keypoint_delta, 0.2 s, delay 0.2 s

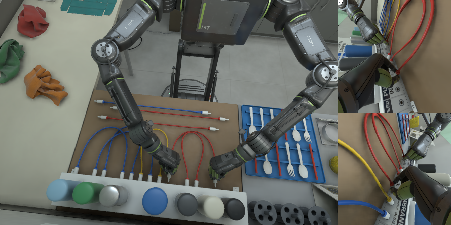R 23 769 77, -3 79 -61, 100 0 -5, 0, tips 15 40 122, 16 63 127, 7 45 63, -10 43 56, -21 37 54. L 211 768 56, -5 78 -62, 100 1 -7, 0, tips 15 -37 123, 16 -60 126, 7 -44 67, -9 -40 59, -21 -37 54. Base. Camera 810, 3 92 40, 100 -3 0

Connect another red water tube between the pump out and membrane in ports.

R499503490500499500500499500t504522490i502479493r499500499l501500500 L500503490495500501504500500t503476489i504525490r500500500l500500500 B500500500
